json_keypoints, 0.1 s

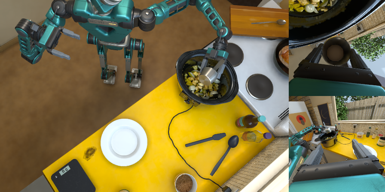R 319 -70 421, 20 97 -15, 98 -20 5, 94. L 287 585 252, 91 -17 -38, 37 75 55, 84. Camera 691 283 1258, -23 -1 -97, -14 99 2
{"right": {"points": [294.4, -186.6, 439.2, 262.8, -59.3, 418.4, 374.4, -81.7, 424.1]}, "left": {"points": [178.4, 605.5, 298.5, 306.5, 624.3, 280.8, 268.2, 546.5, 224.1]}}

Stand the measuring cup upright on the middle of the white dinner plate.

{"right": {"points": [294.1, -186.7, 439.2, 262.5, -59.3, 418.5, 374.1, -81.7, 424.2]}, "left": {"points": [178.6, 605.5, 298.6, 304.9, 620.5, 278.2, 270.1, 550.1, 226.8]}}
